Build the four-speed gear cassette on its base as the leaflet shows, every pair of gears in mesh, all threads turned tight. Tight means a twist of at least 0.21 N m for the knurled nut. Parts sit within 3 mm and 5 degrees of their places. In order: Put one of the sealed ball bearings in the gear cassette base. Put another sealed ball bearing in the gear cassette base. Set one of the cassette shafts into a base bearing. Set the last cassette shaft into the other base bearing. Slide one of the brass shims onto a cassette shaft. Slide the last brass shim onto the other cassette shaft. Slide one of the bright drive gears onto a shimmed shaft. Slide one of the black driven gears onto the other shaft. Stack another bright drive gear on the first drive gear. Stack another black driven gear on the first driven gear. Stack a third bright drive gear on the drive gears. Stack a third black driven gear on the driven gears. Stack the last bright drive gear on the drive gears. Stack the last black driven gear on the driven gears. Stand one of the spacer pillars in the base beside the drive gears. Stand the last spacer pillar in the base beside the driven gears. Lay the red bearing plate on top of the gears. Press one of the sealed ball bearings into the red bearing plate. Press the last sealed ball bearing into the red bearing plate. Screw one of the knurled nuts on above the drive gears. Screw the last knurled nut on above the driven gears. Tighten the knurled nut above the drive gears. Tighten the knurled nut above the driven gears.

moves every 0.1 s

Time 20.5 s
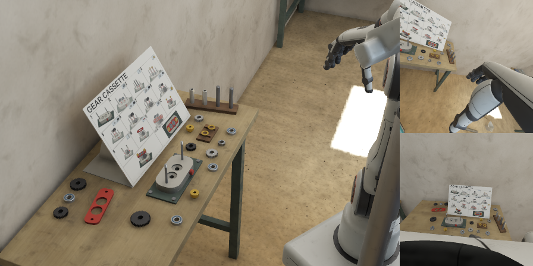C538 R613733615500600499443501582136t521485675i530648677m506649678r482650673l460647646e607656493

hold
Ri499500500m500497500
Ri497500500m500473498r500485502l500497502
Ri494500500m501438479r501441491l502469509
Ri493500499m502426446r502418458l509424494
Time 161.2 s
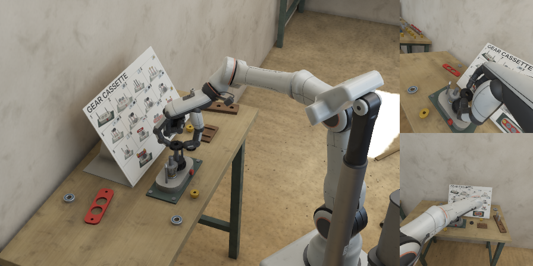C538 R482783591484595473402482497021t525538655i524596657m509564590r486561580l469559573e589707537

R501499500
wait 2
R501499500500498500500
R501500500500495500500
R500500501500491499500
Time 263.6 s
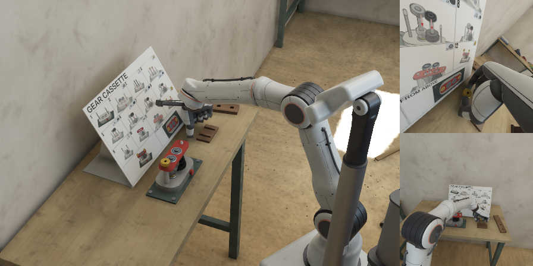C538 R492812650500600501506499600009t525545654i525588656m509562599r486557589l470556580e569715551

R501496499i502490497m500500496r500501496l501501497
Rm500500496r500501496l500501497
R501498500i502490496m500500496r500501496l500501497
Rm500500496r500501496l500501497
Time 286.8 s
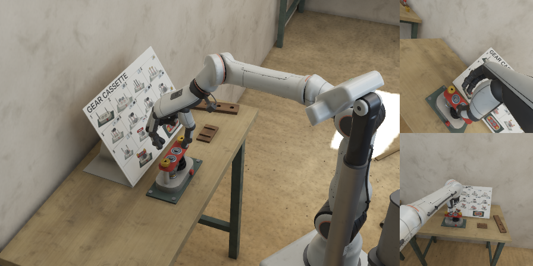C538 R478772583497600499400497507048t522528677i534599678m509596678r486557594l470555585e597705526

R497499491500495500500t500511500i500495500
R498499491500494501500t500511500i500496500
R497499491500494501500t500503499i500497499m500497499r500500499l500500499
R497499491500494500500t500501500i500499500m500499500r499500500l499500500
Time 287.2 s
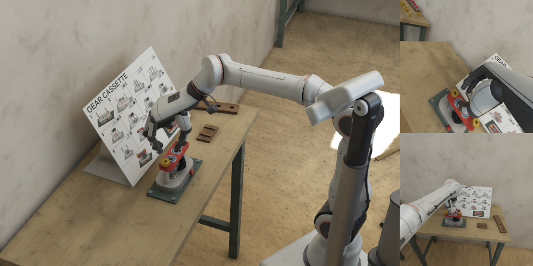C538 R476772580496600500400496499034t522538677i534593678m509593677r486557594l470556584e597705527

R497499492500494500500t500502500i500499500l500500501
R498499492500494500500t500510498i499497499m500497499r500500498l501500498
R498501491500495500500t500501500i500501500m500501500r501500500l501500500
R497502492500495500500t500499501i500502501r500500501
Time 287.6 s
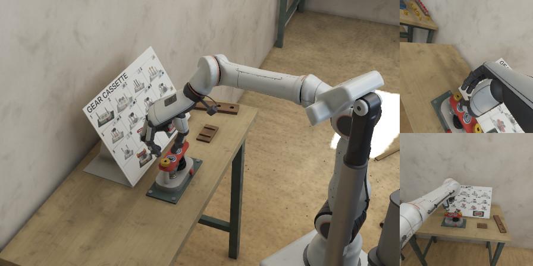C538 R475772576497600500401497490027t522543675i533591677m509591677r486557592l470556583e595705527

R498505494499496500500m500502501
R499507495499497501500t500499500
R500508497
R501508499
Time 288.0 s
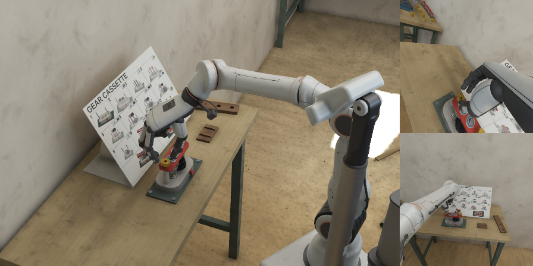C538 R473776574496600499401496485032t522540676i534594678m509593678r486557594l470555585e594706528

R501508501500500500500
R502509501
R501509500
R501507500
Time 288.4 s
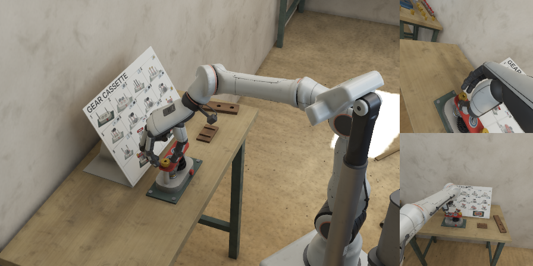C538 R474779574497600499401496485032t522540676i533594678m509593678r486557594l470555585e594706528

R501503500
hold
hold
Rt500504500i500494500m500495500
hold
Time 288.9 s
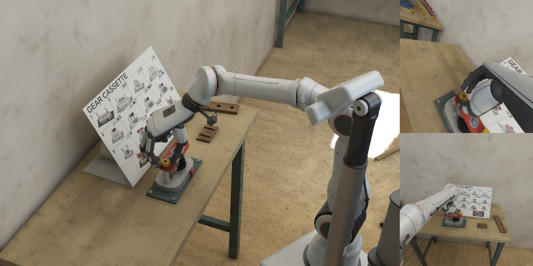C538 R474780574496600499401496485027t522542676i534590678m509590678r486557594l470555585e594706528

Rt500504500i500494499m500495500
Rt500499500i500494500m500495500
Ri500495500m500495500
Ri500500499m500495500
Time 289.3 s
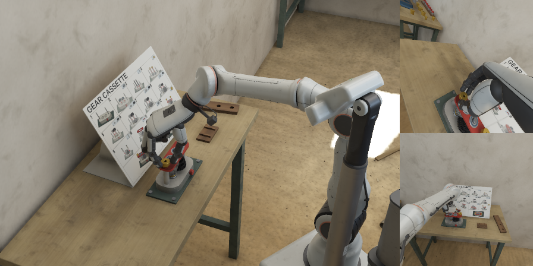C538 R473780574496600499401496485023t521541677i534585679m509585678r486557594l470555585e594706528

R501500500t501511498i499496498m500496498r500500498l500500499
Rt502522494i498491496m499492495r500500496l500500496
Rt502525493i498488497m499490495r500500496l501501496
Rt501519494i499491497m499492496r500500496l501501496
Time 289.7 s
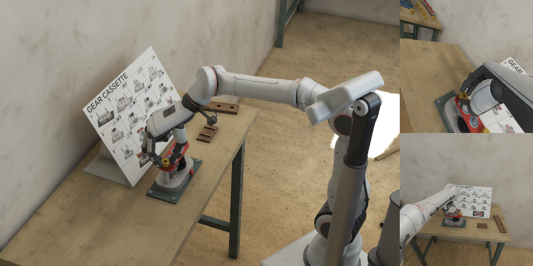C538 R474780574497600499401496485018t522544676i533584677m509584677r486557590l470556581e594706528

R501499500500504500500r500500496l501501496
R501499500500511500500t502519494i498491497r500501496
R501499499500516500500t502521494i498490497m500491496r500501496l500501497
R501499499501518500500t503522493i498489496m500490496r500501496l500501497
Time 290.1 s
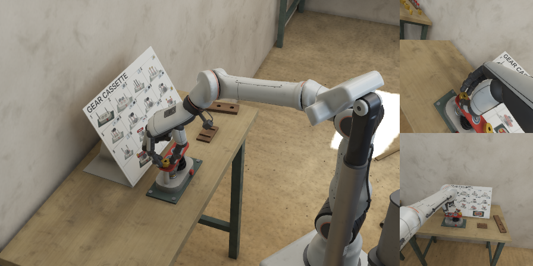C538 R474780574497600499400497503018t518545676i534583677m509584677r486558585l470558576e597705526

R501499500501519500500t505524492i498489496r500501496l500501497
R501499500500518500500t507526492i497488496m499488495r500501497l500501497
R501499500500518500500m499487494r500501497
R501500500501519500500t510526492r499502498l500501498
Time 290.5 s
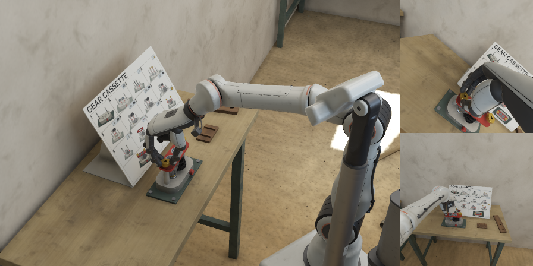C538 R473780573497600500404497527017t516545676i534582677m508585678r486559581l469559573e601705524

R501500501501519500500
R501500501500519500500
R501500501500519500500t512526492m500485494r500502499
R502500502500519499500
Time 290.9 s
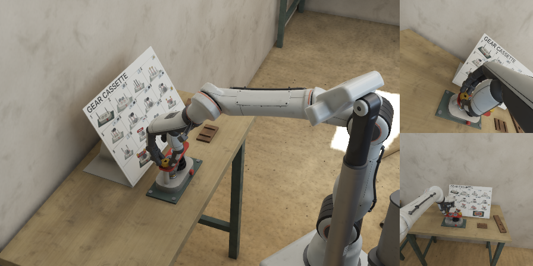C538 R473780573497600501415496552017t516545676i534581677m509586678r486561579l469560572e603706524

R502500501500519499500t513526491
R502500501500519499500
R502500501500519499500
R502500502500519499500t514525492m498483493
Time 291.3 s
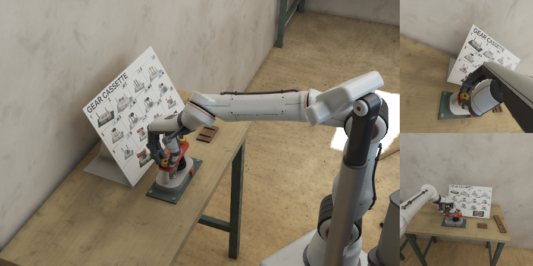C538 R473780573497600503434496575017t515546675i534581677m509586678r486561579l469560572e601705525

R502500502500516500500
Rt516526491i497488495m499485493
hold
R501500500500501499500
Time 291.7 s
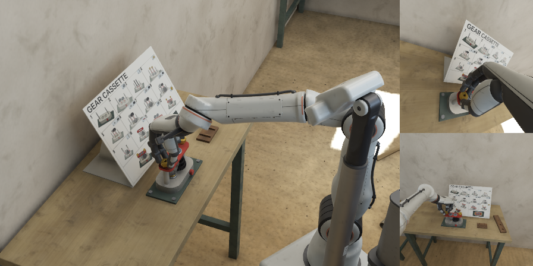C538 R474780574497600503442496582017t517546675i535583677m508584678r486561579l469559572e599705525

hold
hold
R501499500t508513497i498493498m500493497
Rt497500500i500500501m500499500
